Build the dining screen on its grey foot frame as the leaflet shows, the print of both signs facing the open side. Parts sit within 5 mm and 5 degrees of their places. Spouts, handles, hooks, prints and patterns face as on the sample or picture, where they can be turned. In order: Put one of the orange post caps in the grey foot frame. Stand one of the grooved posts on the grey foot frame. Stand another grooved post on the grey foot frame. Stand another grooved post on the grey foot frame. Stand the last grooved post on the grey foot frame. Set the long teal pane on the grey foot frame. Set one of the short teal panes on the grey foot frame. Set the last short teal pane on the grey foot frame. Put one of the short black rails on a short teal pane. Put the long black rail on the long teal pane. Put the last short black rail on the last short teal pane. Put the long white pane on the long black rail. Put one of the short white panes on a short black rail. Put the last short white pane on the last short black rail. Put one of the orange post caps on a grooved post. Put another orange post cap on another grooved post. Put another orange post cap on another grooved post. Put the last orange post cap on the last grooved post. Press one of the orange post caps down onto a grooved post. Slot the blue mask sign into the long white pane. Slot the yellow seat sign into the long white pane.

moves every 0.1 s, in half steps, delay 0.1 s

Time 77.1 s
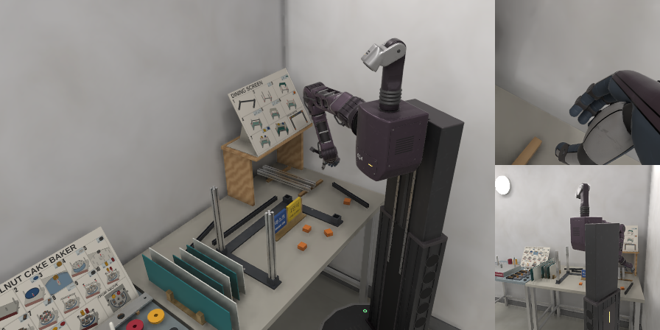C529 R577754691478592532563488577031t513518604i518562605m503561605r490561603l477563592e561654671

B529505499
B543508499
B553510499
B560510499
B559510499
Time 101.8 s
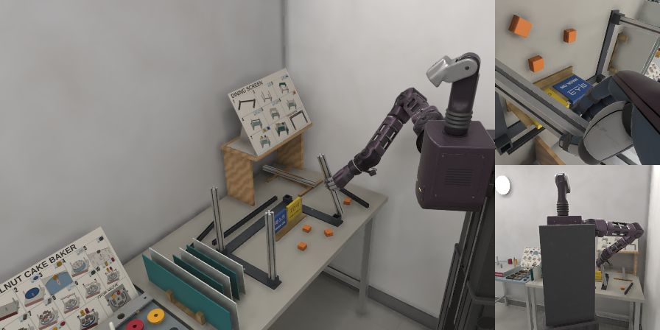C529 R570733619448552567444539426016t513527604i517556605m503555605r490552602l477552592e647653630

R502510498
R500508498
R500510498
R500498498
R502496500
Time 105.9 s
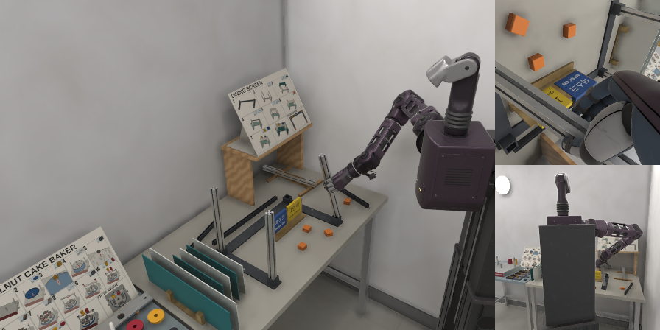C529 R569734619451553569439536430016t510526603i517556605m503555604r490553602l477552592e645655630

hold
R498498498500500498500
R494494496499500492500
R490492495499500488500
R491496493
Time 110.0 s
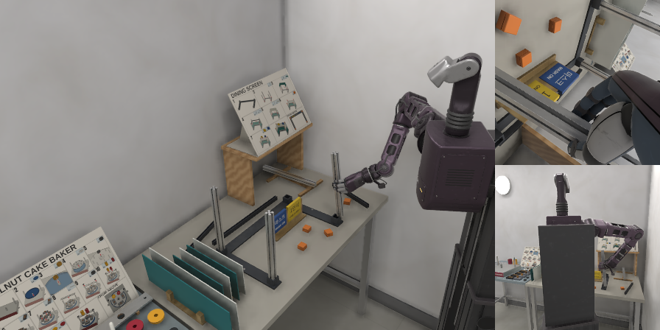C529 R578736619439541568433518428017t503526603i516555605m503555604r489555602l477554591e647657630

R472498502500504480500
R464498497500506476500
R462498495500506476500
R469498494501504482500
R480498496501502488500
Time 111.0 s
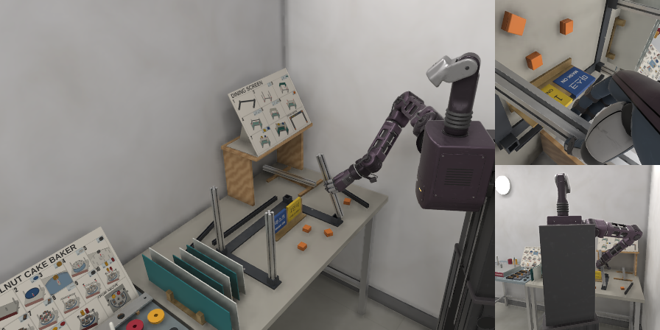C529 R570736619451552570434531431017t507526603i518556605m504555605r489554602l477553591e644656630

R500496498500498500500
R502496498502498500500
R504492496504496500500t505527488
R506492496506494500500
R506490496504494500500
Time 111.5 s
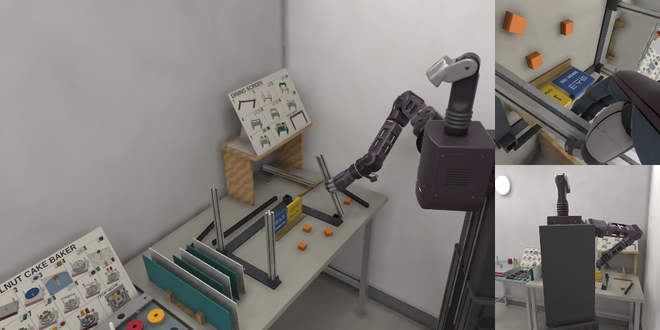C529 R571735619450551570436532431017t506526603i518555605m504555605r489554602l477553591e645656630

R506492496504494500500
hold
Rt504527488r501495498
R500498498
hold
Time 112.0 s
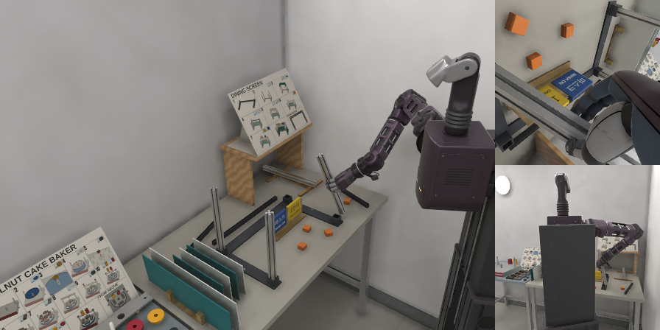C529 R571734619448549569438534429016t505526603i518555605m504555605r490555602l477553591e646655630

hold
R500500498502500502500
R500506498
R500510496r500495499l502499500
R500510496
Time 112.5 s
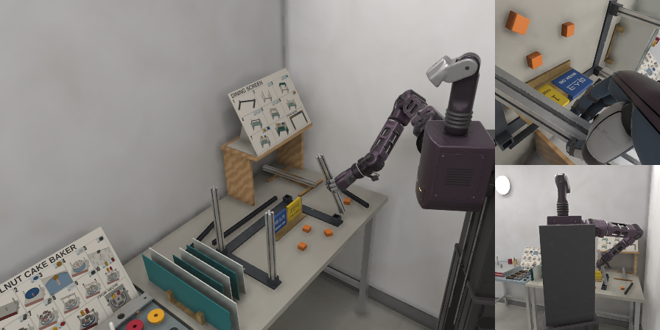C529 R571735619447548570438534429016t505526603i518555605m504556605r490555602l477553591e646655630

R500510498
R500508498
R500508498
R500508498
R500508498
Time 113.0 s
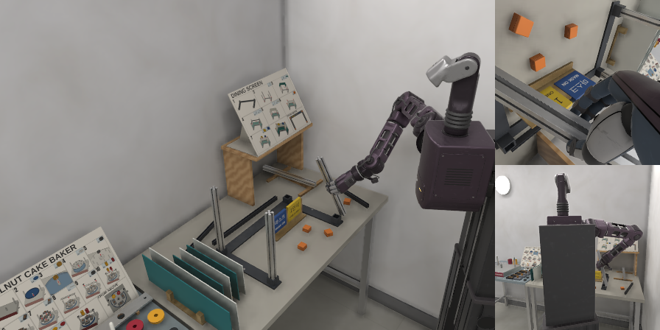C529 R571737619447548570438534429016t504526603i518555605m504556605r489555603l479554592e645657630

R498506498t504526488r501494498
R498506496
R500506496
R500508498
R500508498
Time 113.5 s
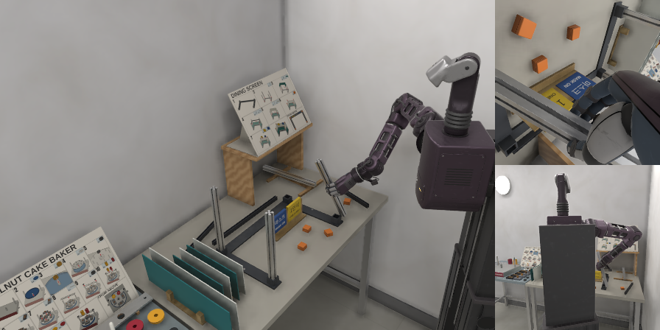C529 R571739619447548570438534429016t504526602i518554605m504555605r490555602l478554592e644658630

R500510498
R500510498
R500510498
R500508498
hold
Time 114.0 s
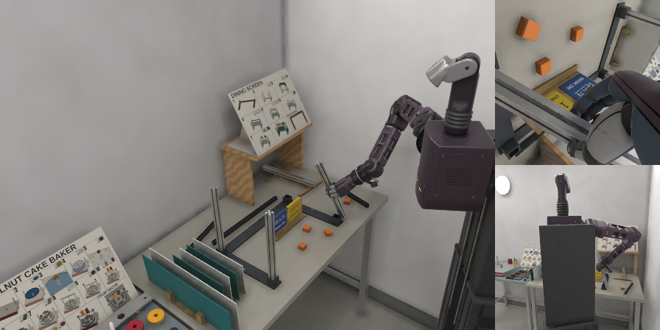C529 R571742619447548570438534429016t504526602i518554605m504555605r490555602l478554592e643660630

hold
R498498496
R492498497
R488498497
R486498497
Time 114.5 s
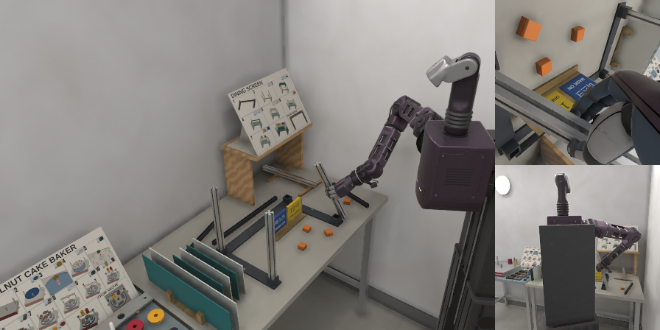C529 R571742619447548570438534429016t503526602i518554604m504555604r490555603l478554592e642660629

R486498495
R486498495t507527489i499487496m500492498
R488500497
R488500497
R488500497
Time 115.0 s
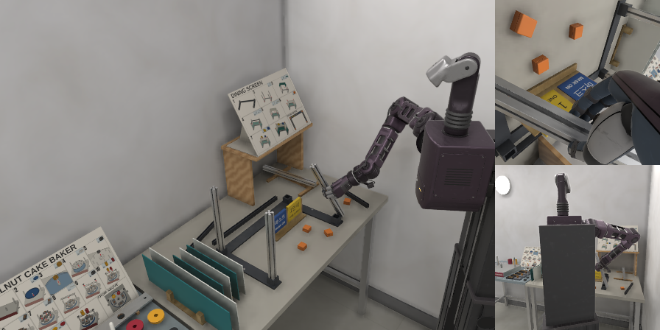C529 R567743619447548570438534429016t502526602i518553605m504555605r490555603l479555592e641662629

R490498497500500502500
R498498496500500506500
R506498498499500510500
R512500499499500512500t509528489l500498499
R514500499499500512500
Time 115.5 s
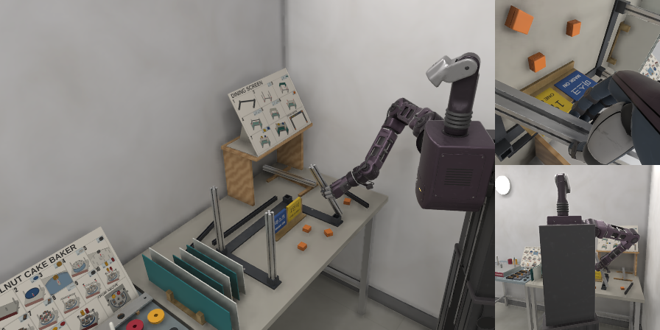C529 R567743619445546570437532429015t502525602i518552605m504555605r490556603l479556592e640663629

R514500497499500512500
R512500497499500510500
R512502499499500510500t511528489m500493497l500498500
R512502499499500510500
R514502499499500510500
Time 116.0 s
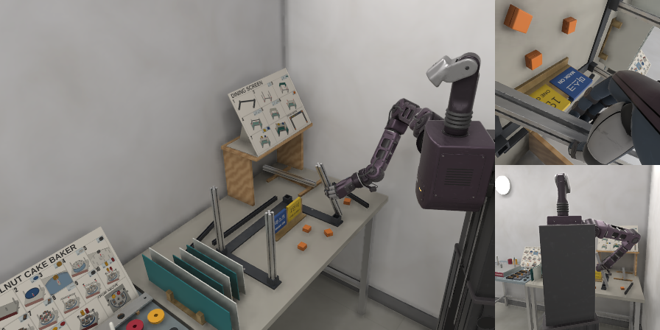C529 R570743619441542570434525429015t502525602i518552605m504555605r490556603l479556592e642663629

R512502497499500508500
R512502497499500508500
R512502497499500508500
R512502497499500508500
R512504499499500508500
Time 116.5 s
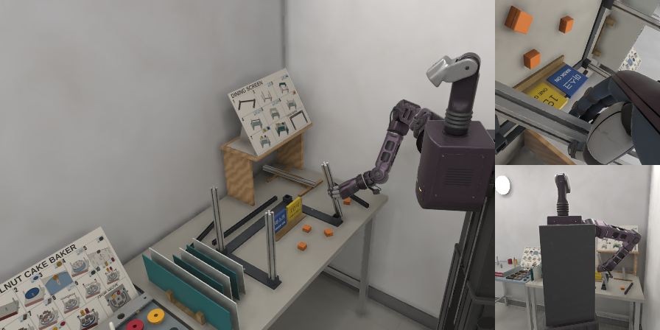C529 R573743619439538569433521429015t502525602i518552605m504555605r490556603l479556592e643664629

R512504499499500508500
R512504499499500508500t512528488i498489495
R512502497501500508500
R512504497501500508500
R510504497
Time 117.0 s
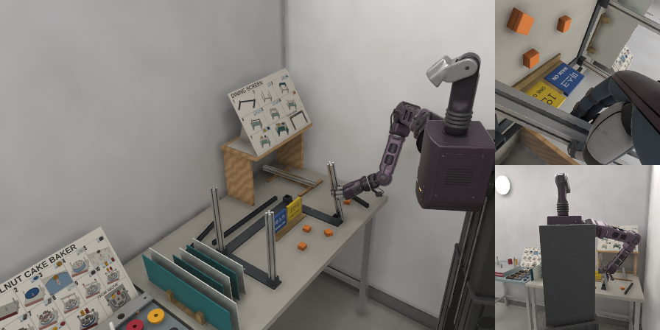C529 R576744619436534569431516429015t503526602i516552604m504555605r490556603l479556592e643665628

R508506499498500504500t512528489i500490497l499498500
R508508497498500504500
R506506498
R498498498500500498500i500489496m500492497l500497499
hold
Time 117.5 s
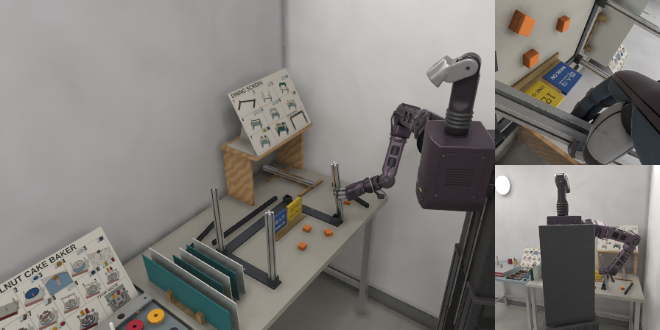C529 R578745619435532569431514429016t502526602i516553605m504555605r490556603l478556592e643667628

hold
R496500498
hold
hold
R498488498498500502500
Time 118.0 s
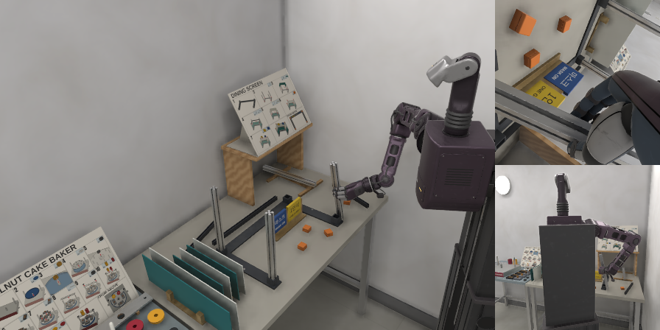C529 R578745619436533569431515429016t503526603i516553604m504555605r490556603l478556591e643666628

R498474496
R492452497496502498500
R484440495494502494500
R467450494489504487500
R455470491485506483500
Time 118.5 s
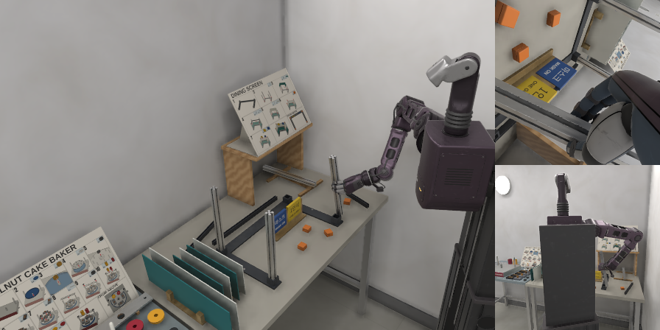C529 R576736619437536569431515429016t504525603i516553605m504555605r490555603l478555591e646660629

R459488493485506485500
R471494494489504489500t506528488i501485495l499500501
Rt504527488i501484495m500491496r500497499
hold
Rt502527487l500499500
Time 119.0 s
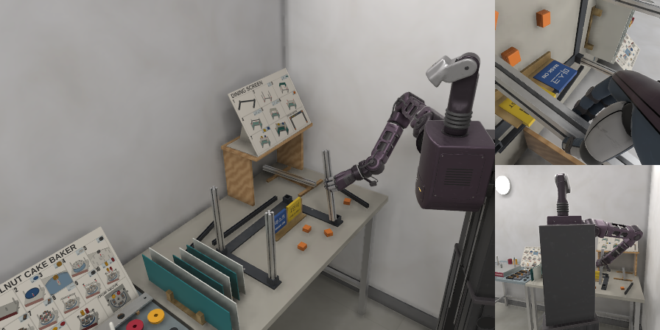C529 R569734618444549567430515430017t509526603i517556605m504555605r490553602l477554592e645657630

hold
hold
R498498498502498498500t503526488l500498500
R500498498504498494500
R500496498507496491500
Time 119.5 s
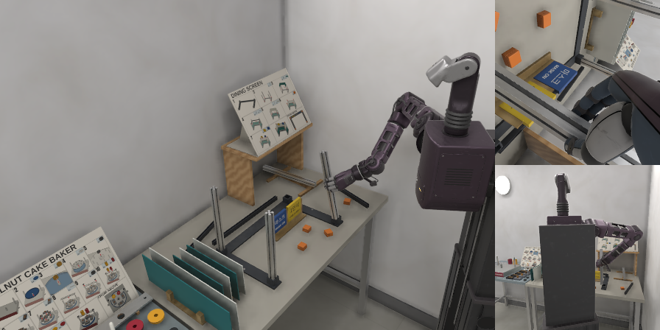C529 R569734618444549567431516430016t507526603i517555605m504555605r490554602l477553592e645657630

R500496498507496489500
R500496498507494489500
R500496498507494489500t503527488
R500496498509494489500
R500496500509496489500t502526489l501499499
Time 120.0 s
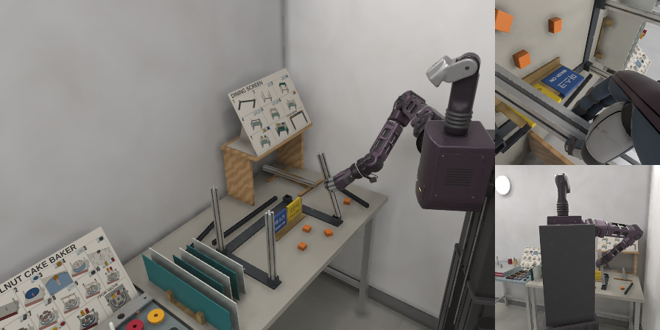C529 R569734618445549568435526428016t506526603i517555605m504555605r490554602l477552592e646656630

R500496500509496489500
R500496498507494491500
R500496498507494491500
R500496498506496494500t502527488i500486495l501500500
R500498498504498496500
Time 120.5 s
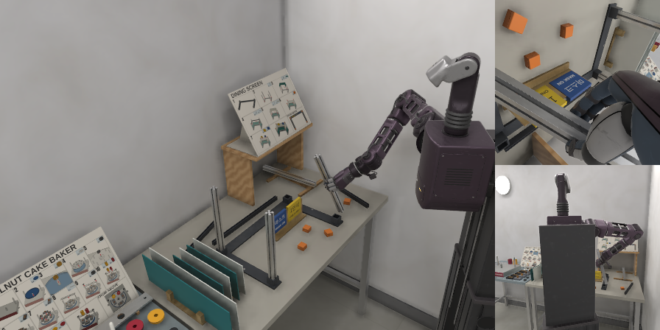C529 R569733619446549569441536428016t505526603i517554605m504555605r490554602l478553591e646655630

R500498498502500498500
hold
hold
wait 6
R498500496
R496500494500502502500
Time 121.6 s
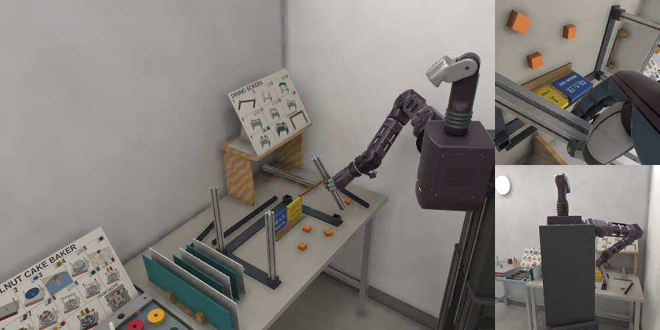C529 R569733619447549569442538428016t503526603i517554605m504555605r490555602l478555592e646655630

R495502492
R495502492500502502500
R493502492498504502500
R491502491
R491504489498504504500
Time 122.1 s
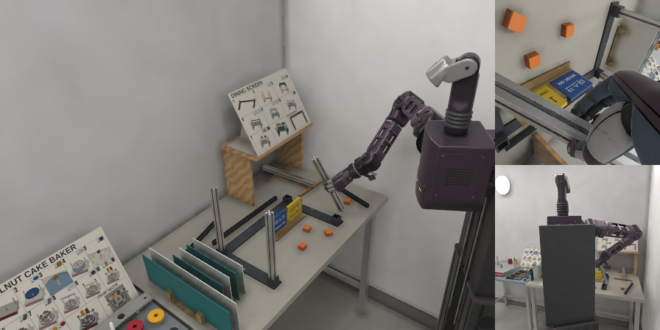C529 R568734618448549570439536429016t503526603i517554605m504555605r490555602l478555592e645656630

R491504489500504504500
R493502490500504504500
R493502490t504526489l502499500
R495502492500502502500
R495502492
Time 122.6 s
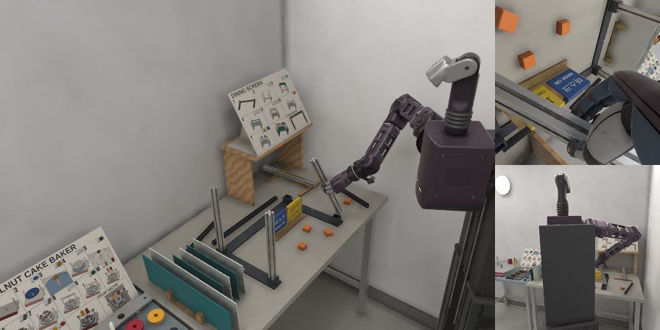C529 R566735616448548571437534431016t503526603i517554605m504555605r490555602l478555592e643659630

hold
hold
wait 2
R500500498498502502500
R500504498l500499499
R500506498
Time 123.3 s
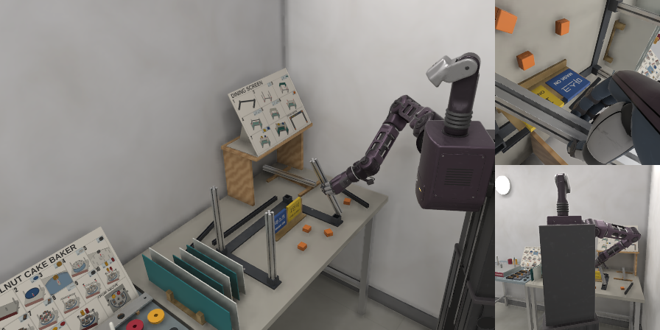C529 R566735615449548571436534431016t503526603i517554605m504555605r490555602l479555592e642660630

R500506498
R500506498
R500506496l499500500
R500506496
R500506498
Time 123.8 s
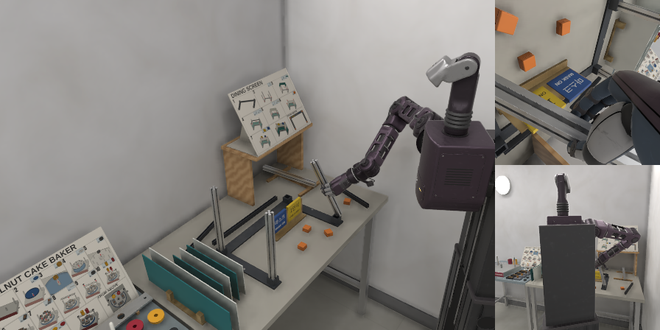C529 R566737615449548571435533431016t503526603i517554605m504555605r490555602l478555591e641661629

R500506498
R500506498i500487496l501499500
R500506498
R500506498
R500508498
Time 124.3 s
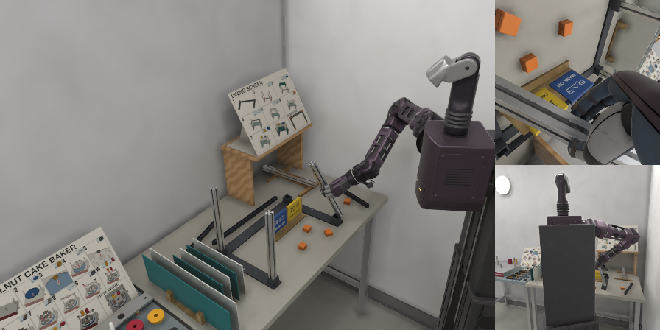C529 R566739615449548571435533431016t503526602i517553605m504555605r490556603l478556591e641662629

R500498498
hold
Rt507526490i500488496r501493498
hold
hold
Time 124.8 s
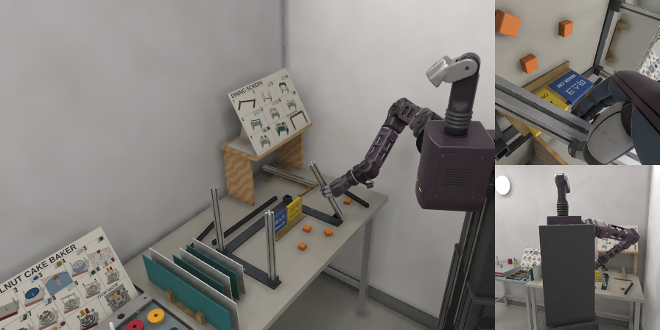C529 R566739615449548571435533431016t502526602i517553605m504555605r490556603l478556592e641662629

hold
R500498498
hold
R492498497
R484498497
R478500496
R480500498500500502500
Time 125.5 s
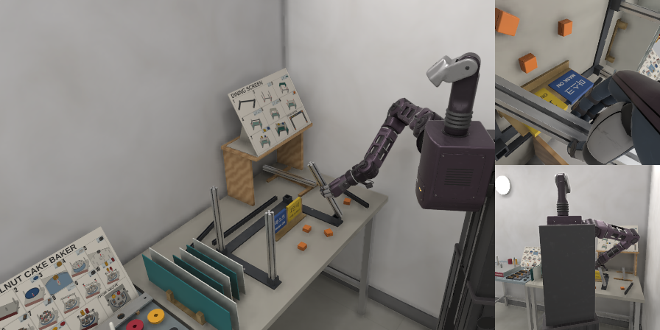C529 R564739615449548571435533431016t503526603i517553605m504555605r490556603l478556592e640663629

R496498502497500508500
R513496507493500517500t507527489r500494498l499499500
R529496508494500523500
R533498508494500525500
R535500505494500525500
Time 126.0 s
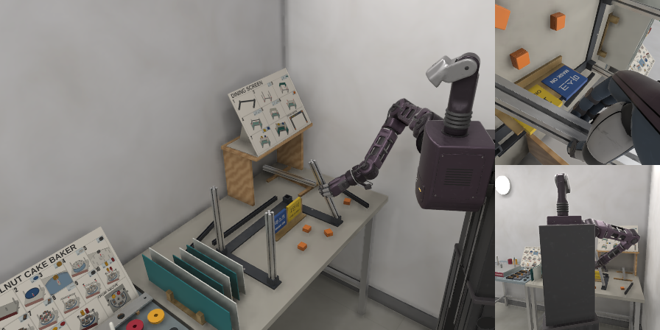C529 R565739616445545570433525430016t503526603i517553605m504555605r490555602l478556592e641663629

R533502508494500523500
R535504507496500522500l501498500
R535508507496500522500
R535510505496500522500
R532510504497500518500
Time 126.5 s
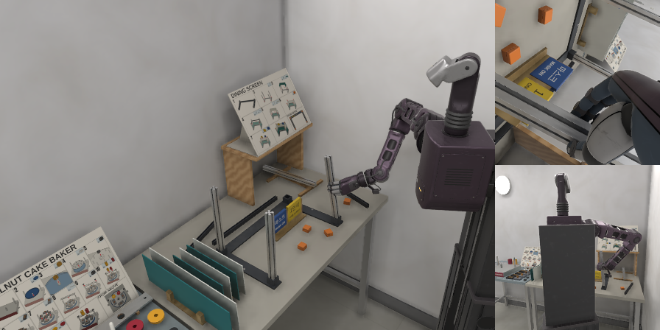C529 R573739618436537568429508430016t503526603i517553605m504555605r490555602l478555592e645663629

R520506500499500512500
R508502497
hold
hold
R500500498
R500502498
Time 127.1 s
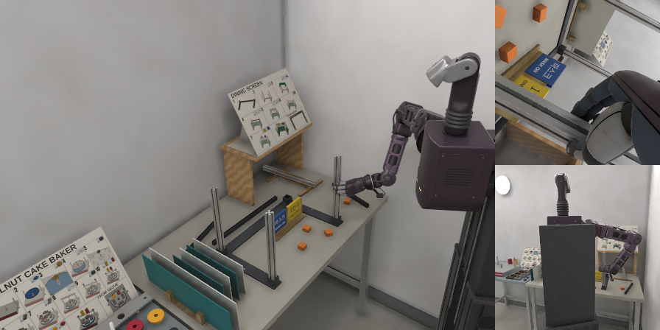C529 R577740619433532567429500429016t504526603i517553605m504555605r490555602l478555592e645665628

R500506498
R502508498
R502510498
R502510498
R502512498500500502500
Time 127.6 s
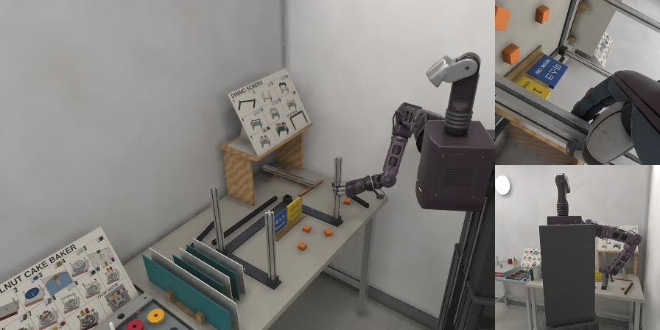C529 R578742619433532567429500429016t504526603i517553605m504555605r490555602l478555592e645667628

R502510498
R502514498
R498498500
hold
R498498500
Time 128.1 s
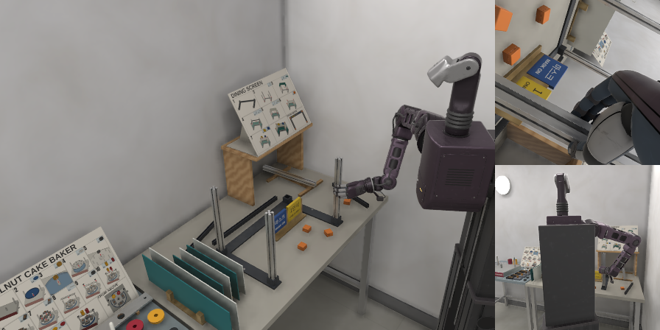C529 R578743618433531567429499429016t503526603i516553605m504555605r490555602l478555592e645668627

Rm500490496r500495498l499499500
hold
hold
Rt504519494i500492497m500494497r500497499
Rt501505499i500498499m500498499r500499500
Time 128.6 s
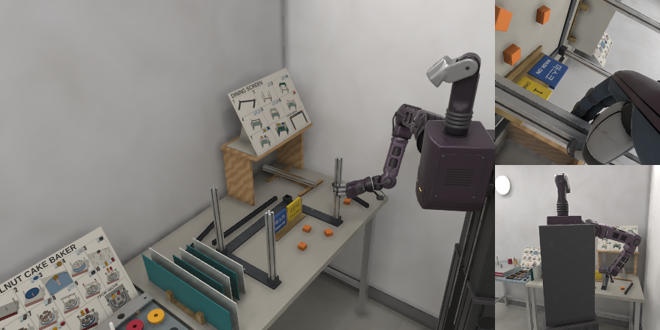C529 R578743619433531567429499429016t503526603i516553605m504555605r490555602l478555592e645668628

Rt500498500i500501500m500502500r500502500l500502500
Rt500497500i500504500m500504500r500504500l500504500
Rt501493500i500507500m500507500r500505500l500508500
Rt506490501i501510500m500508500r500507500l500509500
Rt507493501i501506500m500504500
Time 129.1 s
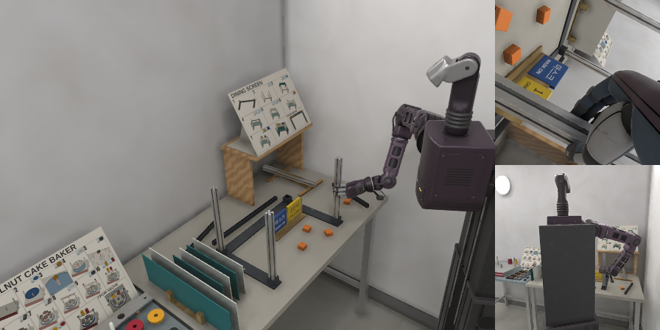C529 R578743619433531567429500429024t503521603i516558605m504559605r490559602l478559592e645668628

Rt506497501l499504500
Rt504500500
hold
Rt502500500
Rm500500501
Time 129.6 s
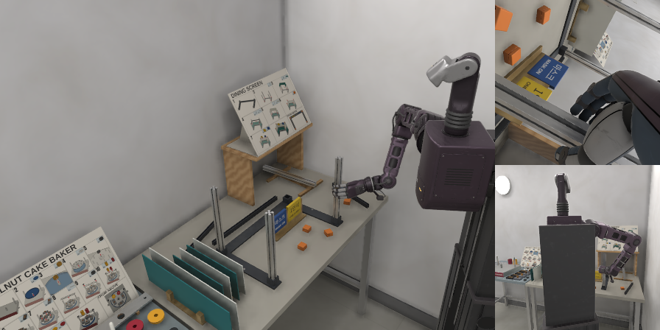C529 R578743619433531567429500429036t512515604i517564605m504563605r490564602l477566592e645668628

hold
hold
R507496491t500502501i500499501m500499500r500499500l500498500
R519490481t500504500i500499500m500498499
R539482465500502500500t500501500i501500500m500499500l500499500
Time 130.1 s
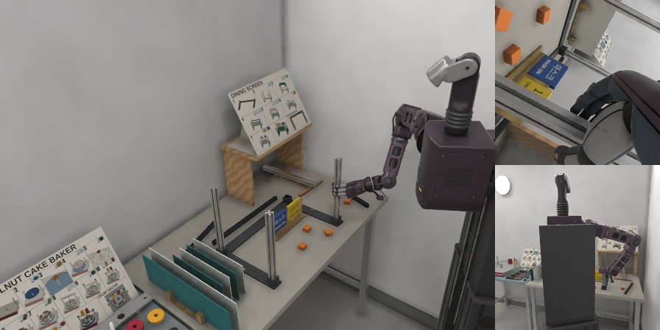C529 R578743618433531567429499429036t513515604i517564605m504563606r490564602l477566592e645667628

R555476460500504500500i500499500
R567480483494514500500
R567490515486524501500i500499500
R559500542482532501500
R552504552482534501500
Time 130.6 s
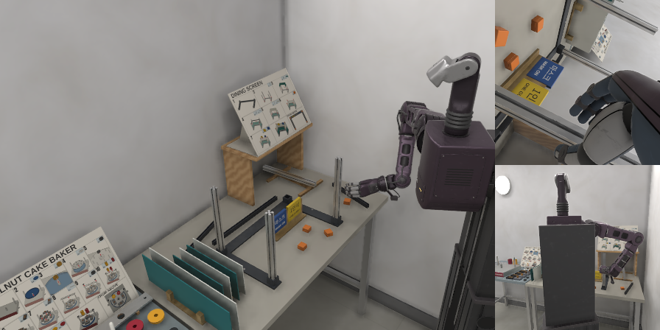C529 R591739614439534571423496436034t513516604i517562605m504562606r490563602l477565592e649664628

R546506553482534501500
R544506551482536501500
R542506549482536499500
R538504547482536497500
R536502545482534497500
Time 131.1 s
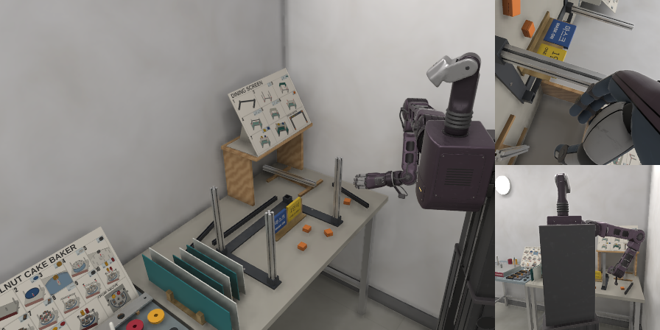C529 R604741627461546580408487462033t512516604i518562605m504562606r490563602l477565592e651661628

R535502541482534497500
R535504539484536499500
R533504542484536499500
R533504542484536499500
R531504542486536497500
